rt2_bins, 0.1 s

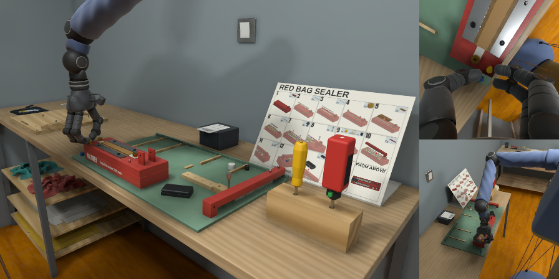R 494 162 80, 3 3 -100, -80 -60 -4, 21, tips 0 -25 164, 15 19 160, -15 18 160. Camera 261 -917 406, 54 79 -30, 82 -57 0

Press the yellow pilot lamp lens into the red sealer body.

0 128 127 125 128 128 128 226 128 129 127 128 128 128 128 128 128
